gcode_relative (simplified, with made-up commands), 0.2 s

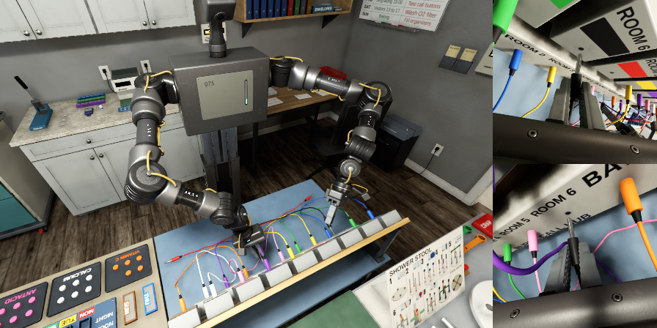R 541 -32 123, 26 34 -90, -12 -92 -38, 12. L 565 243 220, 37 -47 -81, 33 -75 58, 13. Base. Camera 952 -230 944, -72 27 -64, 36 93 -1

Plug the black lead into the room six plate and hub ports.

T1 G91 G1 X6.2 Y-0.1 Z-3.4 A0.1 B0.2 C-0.2 S0.0
T2 G91 G1 X6.1 Y1.2 Z-3.6 A0.0 B0.0 C-0.5 S0.3
